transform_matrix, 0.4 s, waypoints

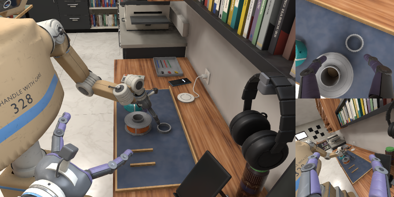R 378 -227 510, 16 98 -7, 90 -17 -39, 126, tips 0 -74 146, 0 74 147. L 414 402 100, 30 26 -92, 65 -76 0, 99, tips 0 59 146, 0 -57 147. Base. Camera 532 -587 850, -12 83 -54, 99 15 1
right matrix: 0.395 0.905 0.160 0.378 0.002 -0.175 0.985 -0.227 0.919 -0.389 -0.070 0.510; gripper: 0.126; thumb: 0.000 -0.074 0.146; index: 0.000 0.074 0.147
left matrix: 0.697 0.649 0.305 0.414 0.595 -0.761 0.261 0.402 0.401 0.000 -0.916 0.100; gripper: 0.099; thumb: 0.000 0.059 0.146; index: 0.000 -0.057 0.147
base: 0.000 0.000 0.000

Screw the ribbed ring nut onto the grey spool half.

right matrix: 0.394 0.905 0.159 0.378 0.001 -0.174 0.985 -0.229 0.919 -0.388 -0.070 0.510
left matrix: 0.554 0.832 -0.001 0.484 0.832 -0.554 0.007 0.405 0.005 -0.005 -1.000 0.103; gripper: 0.089; thumb: 0.000 0.054 0.147; index: 0.000 -0.053 0.147
